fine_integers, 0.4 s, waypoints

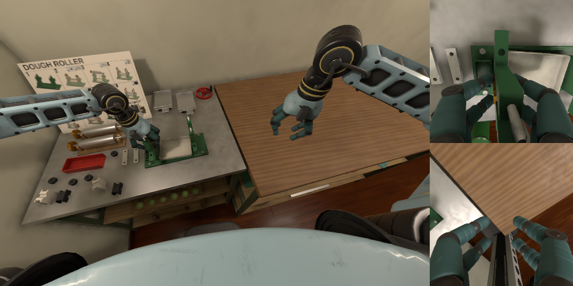R 371 -265 214, 0 0 -100, -51 -86 0, 32, tips 19 -24 131, 19 24 131, -19 24 131, -19 -25 131. L 470 197 88, 1 -11 -99, 12 -99 11, 18, tips 19 17 130, 19 -18 131, -19 -18 131, -19 17 131. Base. Head -8 56. Camera 124 -10 559, 55 -8 -83, -14 -99 0
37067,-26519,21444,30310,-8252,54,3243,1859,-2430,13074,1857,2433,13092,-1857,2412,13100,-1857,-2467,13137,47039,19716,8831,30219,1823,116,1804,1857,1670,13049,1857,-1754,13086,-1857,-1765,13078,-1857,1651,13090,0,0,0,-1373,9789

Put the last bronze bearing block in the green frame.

37058,-26535,21444,30186,-8197,39,3202,1859,-2489,13064,1857,2407,13087,-1857,2471,13052,-1857,-2526,13064,47041,19711,8820,30220,1823,121,3140,1858,2413,13074,1857,-2457,13126,-1857,-2443,13114,-1857,2416,13114,-1,1,-1,-1373,9789
